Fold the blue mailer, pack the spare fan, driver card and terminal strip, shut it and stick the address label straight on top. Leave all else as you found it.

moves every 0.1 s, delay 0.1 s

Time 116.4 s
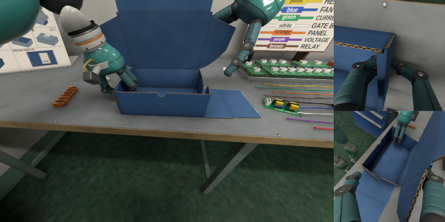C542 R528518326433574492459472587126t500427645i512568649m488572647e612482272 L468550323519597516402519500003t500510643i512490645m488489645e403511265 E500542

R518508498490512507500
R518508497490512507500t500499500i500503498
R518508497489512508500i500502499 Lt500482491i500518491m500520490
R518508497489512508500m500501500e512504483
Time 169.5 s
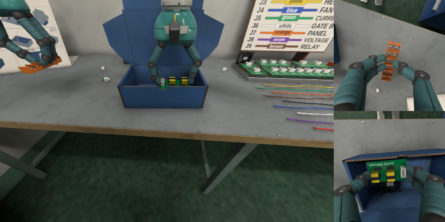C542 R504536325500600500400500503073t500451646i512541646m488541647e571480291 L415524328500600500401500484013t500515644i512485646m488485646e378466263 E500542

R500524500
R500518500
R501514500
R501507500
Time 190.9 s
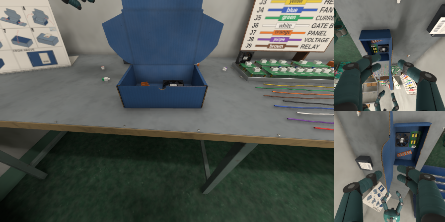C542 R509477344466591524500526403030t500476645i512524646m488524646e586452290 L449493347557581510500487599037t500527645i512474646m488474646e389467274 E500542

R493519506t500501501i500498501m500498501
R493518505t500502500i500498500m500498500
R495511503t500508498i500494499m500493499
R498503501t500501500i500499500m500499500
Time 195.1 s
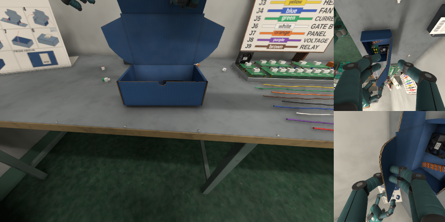C542 R506491336466541585499590456000t500490645i512508645m488505645e600470283 L449494347557581510500487599037t500527645i512474646m488474646e389467274 E500542

R500521497526500499500
R500522499525500499500
R500522501525500499500
R500522502525501499500
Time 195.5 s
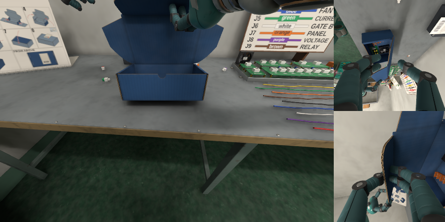C542 R506497334466506594499600493000t500491644i512507645m488506645e601486279 L449494347557581510500487599037t500527645i512474646m488474646e389467274 E500542

R500521504525501499500t500516492i500493497
R500521506525501499500
R500520507524500499500
R500518507522500499500
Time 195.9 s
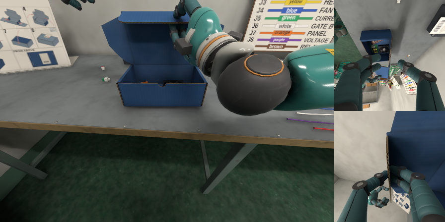C542 R506503335467471590499595530000t500492644i512507645m488507645e598501274 L449493347557581510500487599037t500527645i512474646m488474646e389467274 E500542

R500515507518500499500t500511495i500494498m500494498e485513501
Rt500503498i500498499m500498499
R499504502501501499500t500499500i500501500m500500499
R499501501497501499500t500498500i500502500m500501500
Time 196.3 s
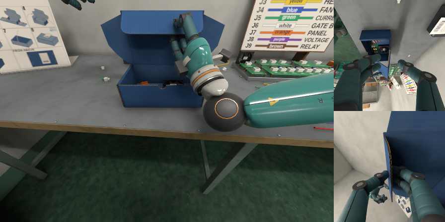C542 R506506336466454582499587549000t500492644i512507645m488508646e594506273 L449493347557581510500487599037t500527645i512474646m488474646e389467274 E500542

R500501500495501500500t500501500i500501500m500500499
R502500496494501500500t500500499i500502500m500502500
R505500491493501500500t500498499i500504500m500504500
R509501486490501499500t500492500i500510501m500510501
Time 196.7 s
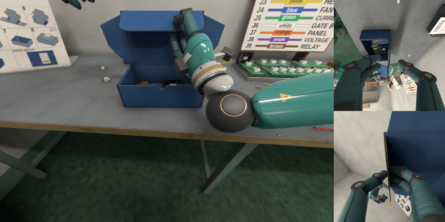C542 R506506334466459585499590543004t500488645i512509645m488509645e595506272 L449493347557581510500487599037t500527645i512474646m488474646e389467274 E500542

R513500485486500500500t500495500i500506501m500506501
R518497491479499501500t500492500i500508501m500508501
R523493499472497502500t500494500i500505501m500506501e533463497
R525491506468495503500t500494499i500505500e535447499
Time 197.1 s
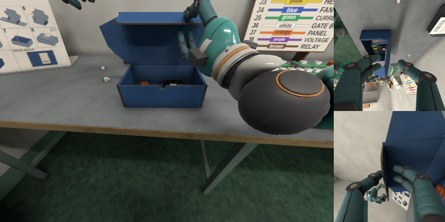C542 R513505329465483592498598518022t500478645i512517646m488517646e604502269 L449493347557581510500487599037t500527645i512474646m488474646e389467274 E500542

R527490511467495503500t500496499i500504500m500504500
R527491512467496503500i500503500
R525490512468496503500t500499500i500503500m500503500e524429491
R523491511470496503500e516429489
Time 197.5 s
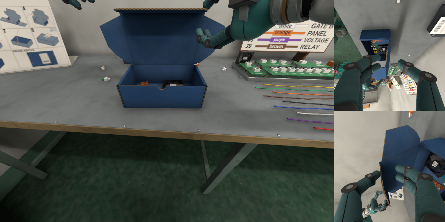C542 R524502333458525588495595471033t500472645i512522647m488522646e618477267 L449493347557581510500487599037t500527645i512474646m488474646e389467274 E500542

R522491510473497503500t500502501e510439488
R519493509476497502500t500500501e505450489 Le498497499
R515495508480497502500t500503499i500497499m500497499e499459493
R512493507484498502500t500502500i500501500m500501500 L500497500501500500500
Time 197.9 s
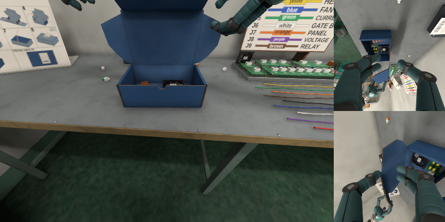C542 R533499337452555569494576435033t500473645i512523646m488523647e623447262 L449493347557581510500487599037t500527645i512474646m488474646e388466274 E500542

R511497506484498501500
R511496507485498501500
R510495508485499501500t500499500i500502500m500502500e494487502
R510496508484498501500t500499500e496500505
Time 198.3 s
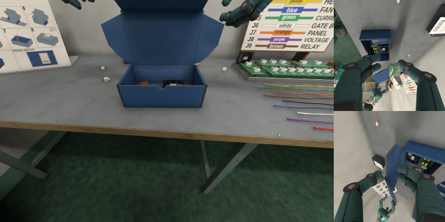C542 R537497340450566556494562422032t500475645i512524646m488524646e621438261 L449493347557581511500487599037t500527645i512474646m488474646e388466274 E500542

R509496508483497502500i500501500e497508507
R509496508483497502500e496512510
R510496509480497502500t500499500i500501500m500501500e492515515
R514496512475497502500e483513523
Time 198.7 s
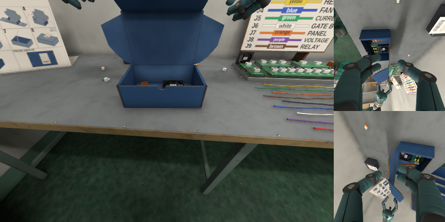C542 R541496343447577536496541409034t500474645i512525646m488525646e620440264 L449493347557581511500487599037t500527645i512474646m488474646e388466274 E500542

R514492513476496503500e477508526 L500499501
R507496507485497502500
R502499502
R501499500499501500500
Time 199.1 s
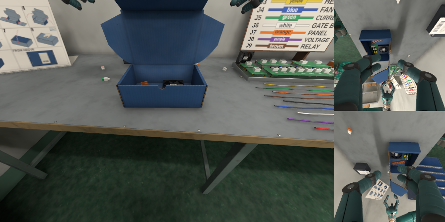C543 R545493346443581512500514401036t500473645i512526646m488526646e612444273 L449493347557581511500487599037t500527645i512474646m488474646e388466274 E500542

hold
R500501500500500500500
hold
hold
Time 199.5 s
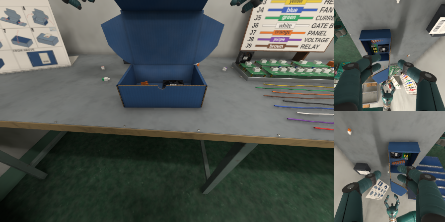C542 R545493346443581512500514401036t500473645i512526646m488526646e612444273 L449493347557581511500487599037t500527645i512474646m488474646e388466274 E500542

hold
R494509501 L506509501m500499500
R487519503501500500500t500504499i500497499m500497499 L513518502501500500500t500496499i500503499m500502500
R483524504t500503500i500497500m500497500 L515523502502500500500t500497500i500503500
R484521503502500500500t500503500 L514522502t500495500i500505500m500504500
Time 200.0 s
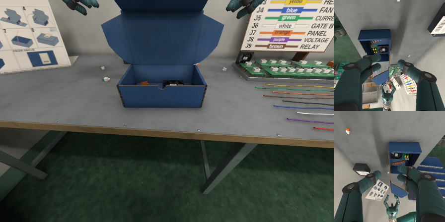C542 R543497347443581512500514401035t500473645i512525646m488525646e611446275 L451497347557581511500486599036t500527645i512474646m488473646e389468275 E500542

R484522502t500507498i500494499m500494499 L515522502502500500500m500504501
R486520502t500501500i500500501m500500501e492506507 L514521502t500497500i500504500m500504500
R491513502501500500500t500506499i500496499m500496499 L508513501t500499500i500501500m500501500
Rt500500502i500499501m500499501 Lt500494499i500505499m500504499
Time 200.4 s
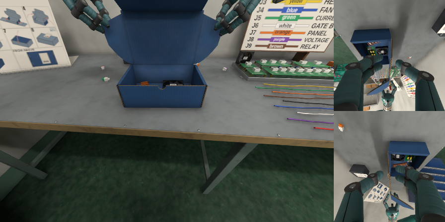C542 R536507348443581513500516401025t500479644i512521646m488521646e608450278 L457506348557581513500484599027t500522645i512478646m488478647e391473275 E500542

Rt500503499i500496499m500496499 Lt500498500i500501500m500502500
Rt500501501i500498501m500498501 L500500500t500494498i500504499m500505499
Rt500502500i500499500m500499500 Lt500501500i500499500m500499500
Rt500507498i500495499m500495499 Lt500495499i500504499m500503499
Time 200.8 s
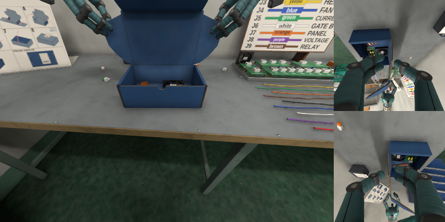C542 R535507349443581514500517401020t500481645i512519646m488519646e608451278 L458507348557581513500484599021t500519645i512481646m488480646e391474275 E500542

Rt500501500i500498500m500498500 Lt500501502i500501501m500502501
R500500500t500506498i500494498m500494498 Lt500498500i500502500m500503500
Rt500497502i500501501m500501501 Lt500502501i500500501m500501501
Rt500500502i500498501m500498501 Lt500496499i500502499m500502499
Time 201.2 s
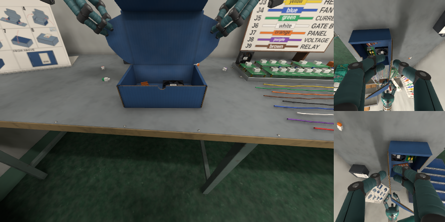C542 R535507349443581514500517401012t500486644i512515645m488515646e608451278 L458507348557581513500484599017t500517645i512483646m488483646e391474275 E500542

Rt500501500i500499500m500499500 Lt500498500i500502500m500502500
Rt500501500i500499500m500498500 Lt500497499m500503499
Ri500499500m500499500 Lt500492497i500506498m500507498
Lt500500501i500499500m500500501
Lt500495499i500503499m500503499
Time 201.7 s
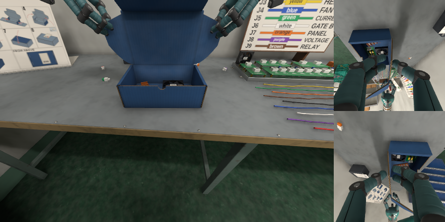C542 R535507349443581514500517401012t500485645i512514646m488514646e608451278 L458507348557581513500484599010t500513644i512485646m488486645e391474275 E500542

Rt500503500i500497500m500497500 Lt500495498i500504499m500503499
Rt500503499i500498499m500497499 Lt500489495i500509497m500509497
Rt500502500i500497500m500497500 Lt500489495i500509497m500509497
Rt500503499i500497499m500497499 Lt500491496i500508497
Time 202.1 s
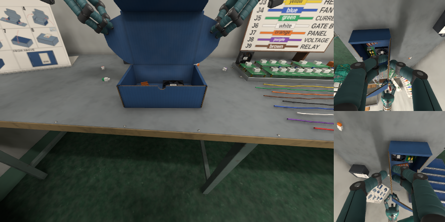C542 R535507349443581514500517401008t500487645i512512646m488512646e608451278 L458507348557581513500484599001t500508642i512490644m488490644e391474275 E500542

Rt500508497i500493498m500493498 Li500507498m500507498
Rt500513494i500490496m500490496 Lt500491496
Rt500508497i500494498m500493498
Rt500510495i500492496m500491496 Li500507497m500507497
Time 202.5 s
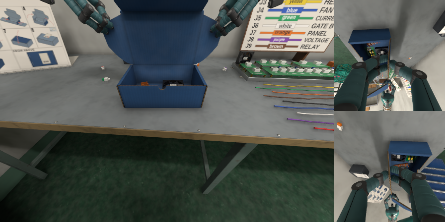C542 R535508348443581514500517401000t500492643i512508645m488509646e608451278 L458507348557581513500484599000t500507642i512491644m488491645e391474275 E500542

Lt500490496i500508497m500508497
Rt500511495i500491496m500490495
Rm500490496
hold
R500500500
R500500500500502501500 L501501499500498499500
R500501496500510502500 L501502496501490498500
R499501492501518503500 L502502492501482497500
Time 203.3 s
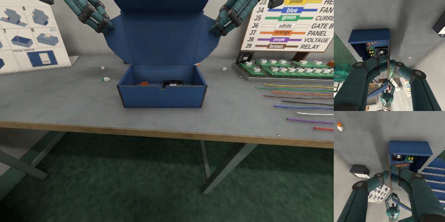C542 R535508348443580516497517401000t500493643i512507645m488508646e608451278 L458507348557580515497484599000t500506643i512491645m488491645e391474275 E500542

R498502490501522503500 L502503489501478496500
R497502490501523504500e509480487 L503503489501477496500
R496501491501523504500 L504502490500477496500
R496501491501522504500 L505502491500478495500
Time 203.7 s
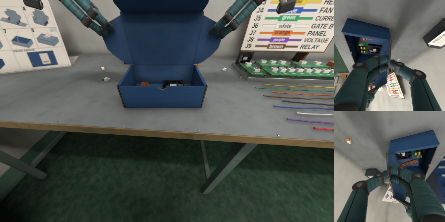C542 R535509345447577535465517408000t500492643i512506644m488509646e613445272 L458508345553577535465483592000t500507643i512492644m488491645e383475267 E500542

R495501491500520504500i500494498m500489495 L506503491501480495500t500489495i500506498m500510496e491497491
R494501491500519504500e498491499 L507502491501481496500
R493502492501519504500e500503501 L507502492501481496500
R492501493501521504500e501512503 L508502492501479496500
